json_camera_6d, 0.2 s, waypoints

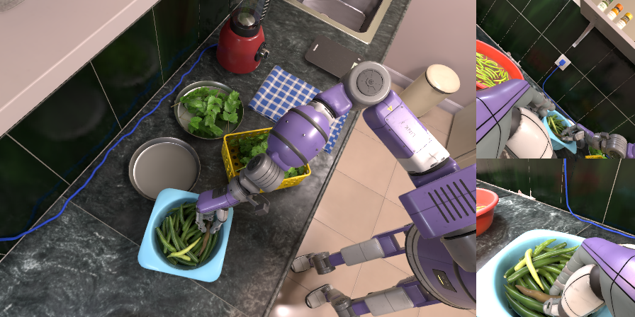R -76 181 730, -17 80 58, -99 -14 -9, 0, tips 16 36 125, 16 58 126, 6 44 67, -10 40 60. L 212 402 438, -13 -79 60, 99 -5 14, 96, tips 15 12 123, 21 -106 124, 4 -106 125, -13 -107 122. Camera 824, 15 -40 -90
{"right": {"position": [-0.076, 0.181, 0.730], "rotation": [-0.011, 0.584, -0.812, -0.985, -0.144, -0.090], "gripper": 0.000, "thumb": [0.016, 0.036, 0.125], "index": [0.016, 0.058, 0.126], "middle": [0.006, 0.044, 0.067], "ring": [-0.010, 0.040, 0.060]}, "left": {"position": [0.212, 0.402, 0.438], "rotation": [0.085, -0.607, -0.790, 0.988, -0.049, 0.144], "gripper": 0.096, "thumb": [0.015, 0.012, 0.123], "index": [0.021, -0.106, 0.124], "middle": [0.004, -0.106, 0.125], "ring": [-0.013, -0.107, 0.122]}}

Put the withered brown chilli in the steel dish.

{"right": {"position": [-0.075, 0.178, 0.722], "rotation": [-0.012, 0.584, -0.811, -0.985, -0.145, -0.090], "gripper": 0.000, "thumb": [0.016, 0.042, 0.123], "index": [0.016, 0.054, 0.125], "middle": [0.006, 0.044, 0.064], "ring": [-0.010, 0.041, 0.058]}, "left": {"position": [0.212, 0.401, 0.438], "rotation": [0.085, -0.606, -0.791, 0.988, -0.049, 0.144], "gripper": 0.096, "thumb": [0.015, 0.012, 0.123], "index": [0.021, -0.106, 0.124], "middle": [0.004, -0.106, 0.125], "ring": [-0.013, -0.107, 0.122]}}
